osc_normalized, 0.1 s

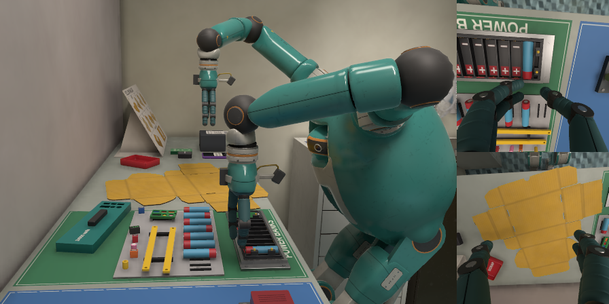R 465 -130 211, 0 0 -100, 0 100 0, 126, tips 0 -75 146, 12 74 147, -12 74 147. L 429 416 57, -1 4 -100, 0 100 4, 25, tips 0 20 146, 12 -22 148, -12 -22 147. Base. Camera 538 1155 386, -11 -97 -22, -99 10 3

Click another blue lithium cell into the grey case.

[0.000, 0.000, 0.000, 0.000, 0.000, 0.000, -1.00, 0.000, 0.000, 0.000, 0.000, 0.000, 0.000, 0.000, 0.000, 0.000, 0.130, -0.017, -0.003, -0.041, 0.003, 0.000, 0.62, 0.000, 0.000, 0.000, 0.000, 0.000, 0.000, 0.000, 0.000, 0.000, 0.000, 0.000, 0.000]
